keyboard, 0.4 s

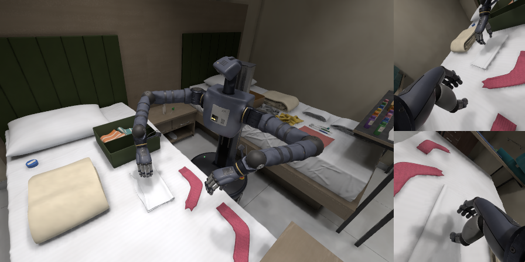R -214 772 724, 1 100 -3, 39 -3 -92, 53, tips 15 13 124, 21 81 125, 4 82 125, -13 81 122, -28 84 109. L 128 650 529, -16 99 -2, 98 16 11, 38, tips 15 -20 124, 21 -73 125, 4 -73 125, -13 -74 122, -27 -76 109. Base. Camera 1437, 4 56 83, 100 -7 0

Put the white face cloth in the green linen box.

R> d15 f20 s22 q15 L> d32 r10 w2 e3 j1
